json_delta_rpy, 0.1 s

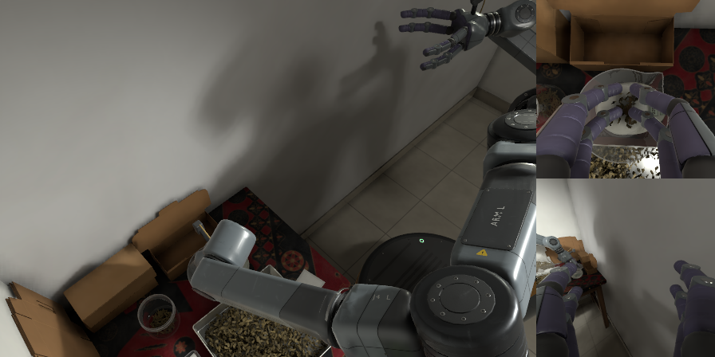R 462 -92 365, 58 80 -15, 81 -58 1, 151, tips 22 -87 176, 22 87 176, -22 87 176, -22 -87 176. L 442 646 62, 37 0 -93, 0 -100 0, 10, tips 22 15 176, 22 -15 176, -22 -14 176, -22 14 176. Camera 40 822 965, 45 -40 -80, -67 -74 0

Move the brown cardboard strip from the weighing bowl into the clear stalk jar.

{"left": {"grip": 0.00}}
